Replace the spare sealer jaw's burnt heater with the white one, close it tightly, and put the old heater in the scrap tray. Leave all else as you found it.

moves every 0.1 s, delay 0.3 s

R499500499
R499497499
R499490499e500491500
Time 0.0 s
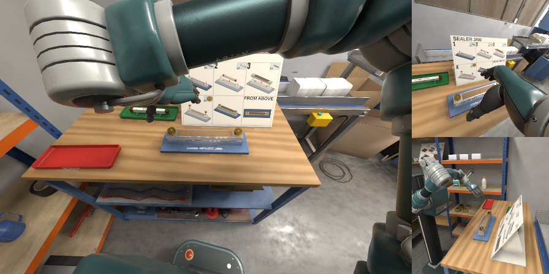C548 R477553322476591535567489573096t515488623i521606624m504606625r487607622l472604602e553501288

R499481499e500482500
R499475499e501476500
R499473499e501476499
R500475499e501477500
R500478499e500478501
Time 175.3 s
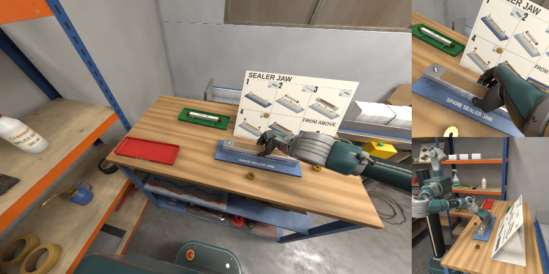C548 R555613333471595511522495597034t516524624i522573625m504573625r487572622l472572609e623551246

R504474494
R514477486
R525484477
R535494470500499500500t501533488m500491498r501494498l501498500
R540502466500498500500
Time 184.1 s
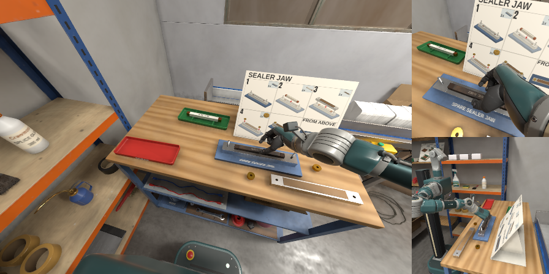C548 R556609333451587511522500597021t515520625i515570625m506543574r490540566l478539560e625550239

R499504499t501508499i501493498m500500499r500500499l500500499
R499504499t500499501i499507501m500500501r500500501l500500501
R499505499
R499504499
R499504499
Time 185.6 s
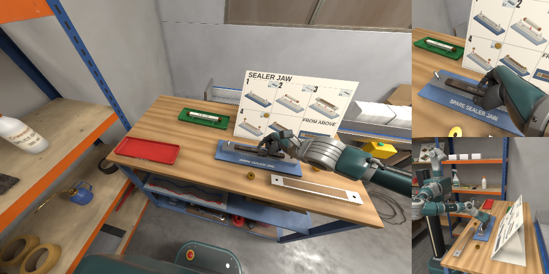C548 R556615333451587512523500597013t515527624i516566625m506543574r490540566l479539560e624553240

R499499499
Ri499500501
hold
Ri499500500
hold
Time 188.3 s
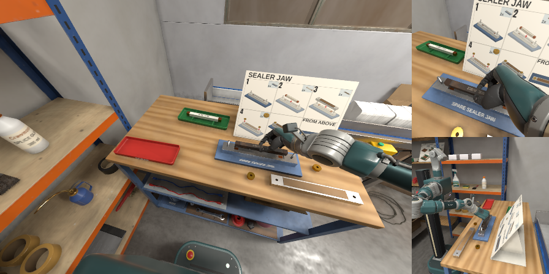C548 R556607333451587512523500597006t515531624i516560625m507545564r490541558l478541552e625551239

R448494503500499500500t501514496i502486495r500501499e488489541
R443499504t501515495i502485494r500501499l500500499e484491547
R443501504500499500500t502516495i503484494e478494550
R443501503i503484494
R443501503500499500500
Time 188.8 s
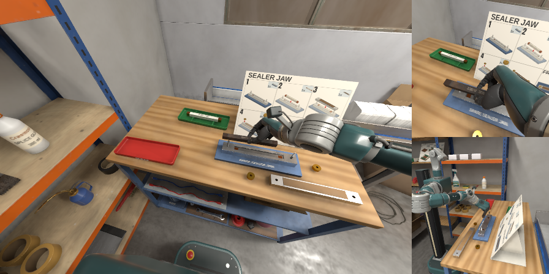C548 R539598334451587511522500597005t515532624i516560625m507545563r490542556l478542551e622546249

R443500503
R443501504e461497548
R442501504501499500500e459498545
R442501503e454499542
R443501503500499500500e452503538
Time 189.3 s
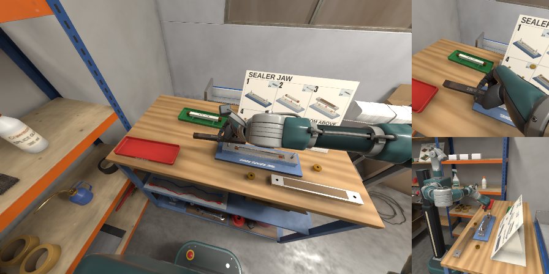C548 R508598336451587510521500598005t515532624i517560625m507545563r490543556l478542551e604543279

R443501504500499500500e451502534
R443501504e449502530
R443501503e448502526
R443501503500499500500e446504522
R443501503e447504518
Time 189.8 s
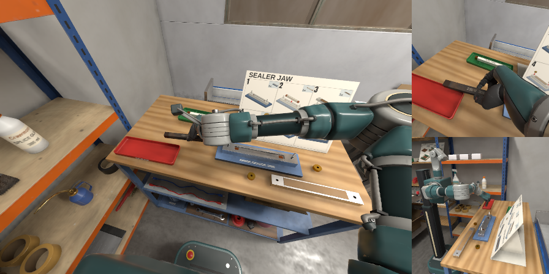C548 R482599338451587510520500598005t515532624i517560625m507545563r490543556l478542551e585544295

R443501504501499500500e448505514
R444503504e448522512
R447507503501499500500e453540509
R454514503e458549504
R465523502e467547499
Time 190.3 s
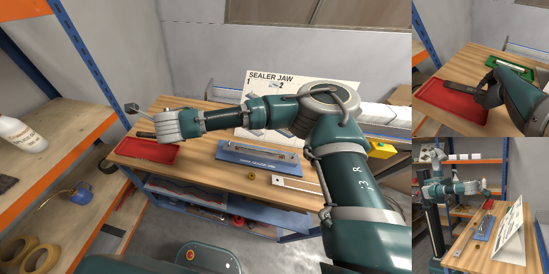C548 R453599339451587509518500598005t515532624i517560625m507545563r490543556l478542551e558544306

R478526501e479542496
R489525500t504516495e490533495
R497522499e497522497
R500510499
hold
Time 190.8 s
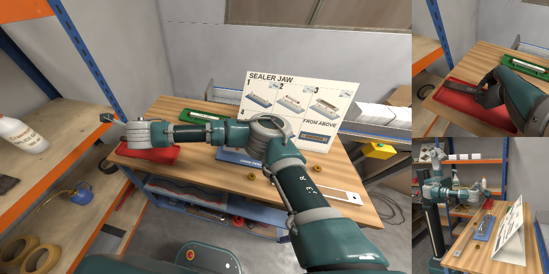C548 R435610340451587509517500598005t515532624i517560625m507545563r490543556l478542551e539566307

hold
hold
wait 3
R502507499e502514497
R503515498e503523495
R503522498e503525494
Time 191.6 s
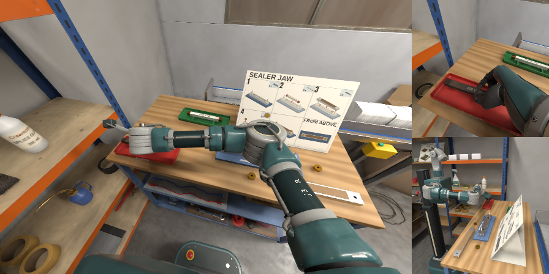C548 R435613340451587509518500598005t516532624i517560625m507545563r490543556l478542551e538570306

R501522498e501524493
R500519499e500523493
R500513499e500518494
R501506500e501509497
R500502499e501504498
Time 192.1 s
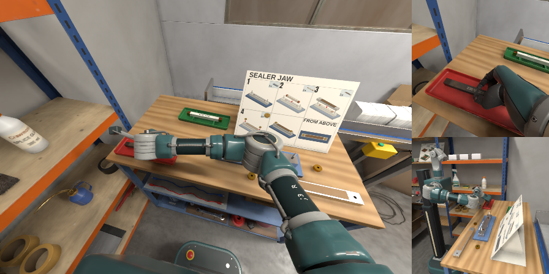C548 R435621340451587509517500598005t516532624i517560625m507545563r490543556l478542551e539580304

hold
Rt501515495
hold
Rt500508498i500492497
Rt500499500i500499500
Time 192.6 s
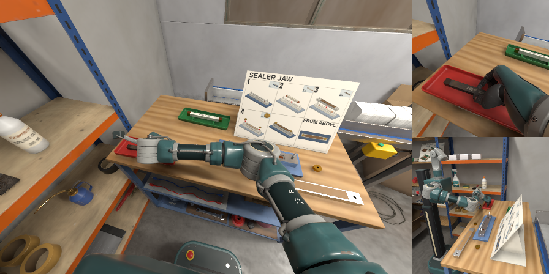C548 R435625340451587509518500598005t517532624i517560625m507545563r490543556l478542551e538585302

Ri500501500
Rt500498500i501501500
Rt500498500i500502500
Rt500497500i500502500
Rt499492500i499509500m500499504r500499504l500499503
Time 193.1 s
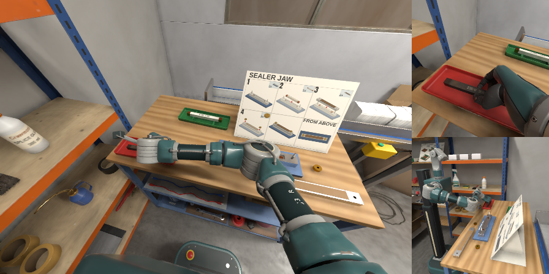C548 R435625340451587509518500598007t517531624i516561625m507545563r490543556l478542551e538585302

Rt499490500i499511500m500500506
Rm500500507r500498507l501498506
Rm500500506l501499503
Rm500499505r500501503
Rr500500502l500500502
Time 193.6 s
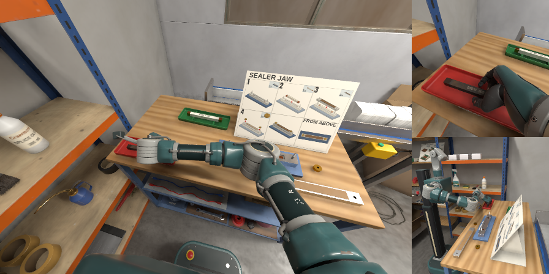C548 R435625340451587509518500598021t516522624i516572625m507544567r490542559l478541553e538585302

R500493499m500500502r500500502
R500482499
R501470500r500500501l501500502
R503462501r500499501e502480507
R509461507e509470509
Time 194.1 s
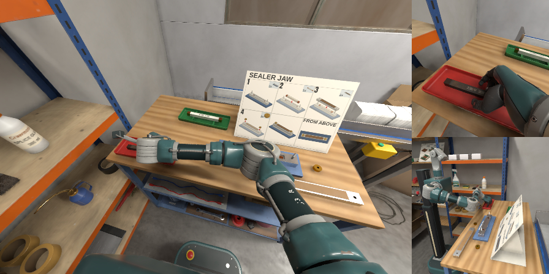C548 R435623340451587509518500598024t515519624i515574625m507543574r490541565l478539558e538585302

R519463515500501500500e518464509
R530472525e526471506
R539485532500502500500e533481502
R544496536e535488499
R546500538500502500500e536494496
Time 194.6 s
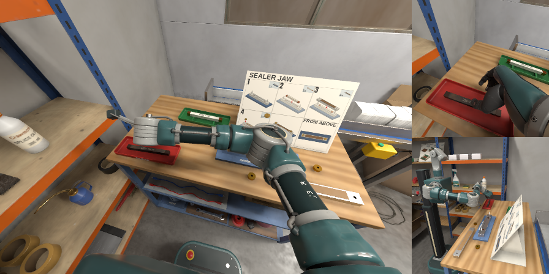C548 R441606345451587510518500598024t515519624i515574625m507544574r490540566l479539559e542573306

R546501538500502500500e532498495
R545501538500502500500e529499494
R545500538500502500500
R545500538500502500500
R545501538500503500500
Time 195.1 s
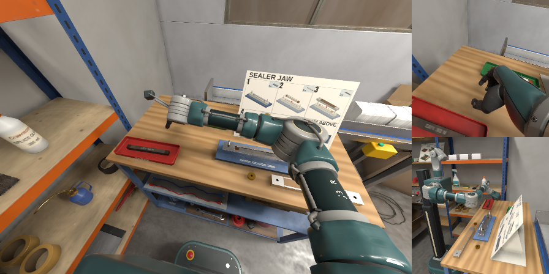C548 R465604366451587511522500598024t515519624i515574625m507544574r490540566l479539559e561567305

R544501538
R543502537500502500500e512497496
R541505535500502500500
R533509528500502500500
R521513519
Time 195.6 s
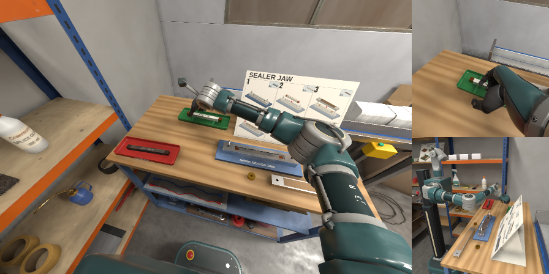C548 R485605384451587512525500597024t515519624i515574625m507544574r490540566l479539559e569567302

R511513509501501500500
hold
hold
hold
hold
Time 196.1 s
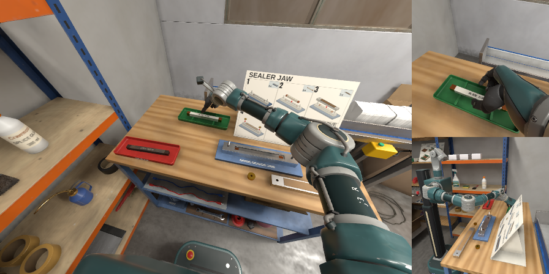C548 R498610394451586513527500596024t515519624i515574625m507544574r490540566l479539559e571569301

R499500500
hold
hold
hold
R499508499500501500500t500504500i500495500
R500518500
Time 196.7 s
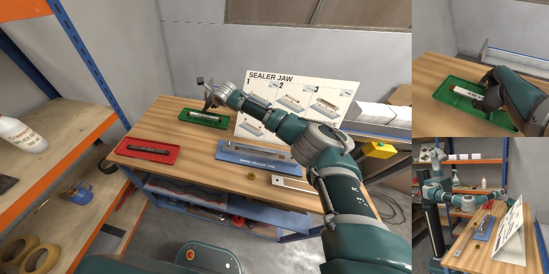C548 R498610395452586513527500596024t515519624i515574625m507544574r490540566l479539559e571569301

R500525500500502500500t499504500i499495500
R499525500t499503500
R499519500t500503500i500496499e495507501
R499514499t500500501i500499500
Rt500502500i500496499
Rt501508498i501491498m500500498r500501498l500500498
